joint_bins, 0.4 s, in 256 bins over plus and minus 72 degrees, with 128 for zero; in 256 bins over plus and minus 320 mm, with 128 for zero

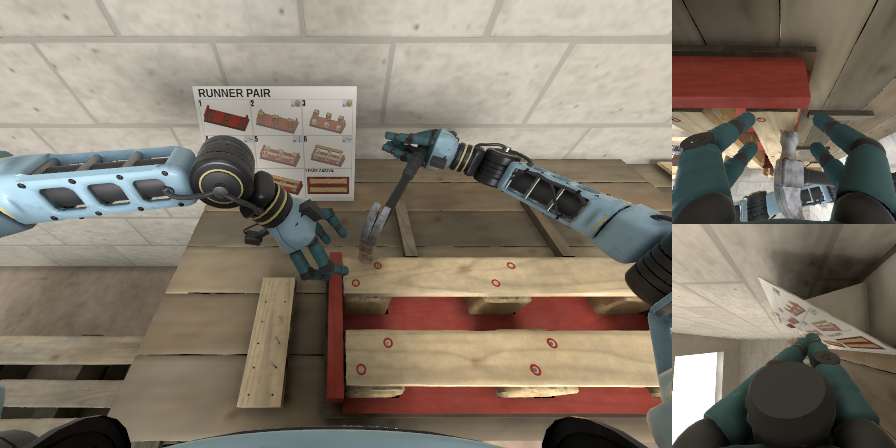R joints 75 50 -87 73 9 43 -109, 646 -139 177, 44 90 4, 1 4 -100, 0, tips 19 21 128, 19 31 141, -19 18 141, -19 -12 140. L joints 100 49 -96 127 -76 53 75, 365 5 125, 1 -57 -82, 100 0 0, 59, tips 19 38 131, 19 -38 131, -19 -38 131, -19 38 131. Torso joints 607. Base. Head 0 50. Camera 133 0 490, 63 0 -77, 0 -100 0

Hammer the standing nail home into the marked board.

127 126 126 125 125 129 128 0 128 128 128 128 125 126 128 127 128 128 128 128 128 128 128 128 128 128 128 136 128 128 128 128 128 128 128 128 128 128 128 128 128 128 128 128 128 128
